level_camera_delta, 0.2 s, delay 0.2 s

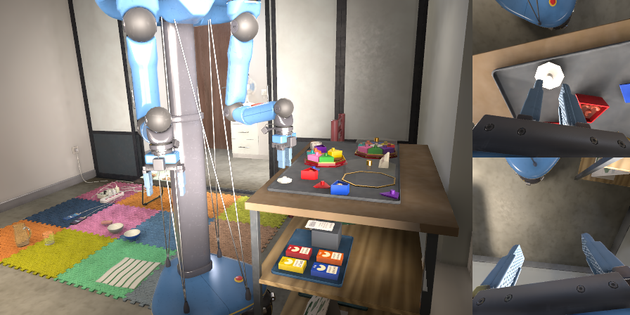R -235 350 1001, 0 100 0, 99 0 -10, 94. L 175 370 1317, 0 100 0, 73 0 68, 28. Base. Camera 1268, -1 25 97, 100 5 0

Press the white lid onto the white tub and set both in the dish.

R501500500 L499509499 B500500500
